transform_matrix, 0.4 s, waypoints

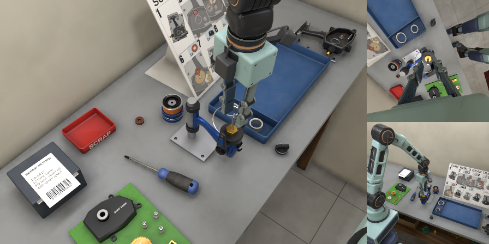R 398 -124 186, 0 0 -100, -99 17 0, 31. Base. Camera 138 285 746, 44 -44 -78, -72 -69 -2
matrix: -0.171 -0.985 0.004 0.398 -0.985 0.171 -0.004 -0.124 0.003 -0.005 -1.000 0.186; gripper: 0.031
base: 0.000 0.000 0.000

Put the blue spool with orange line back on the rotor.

matrix: 0.062 -0.998 -0.001 0.451 -0.998 -0.062 0.003 -0.126 -0.003 0.001 -1.000 0.217; gripper: 0.072
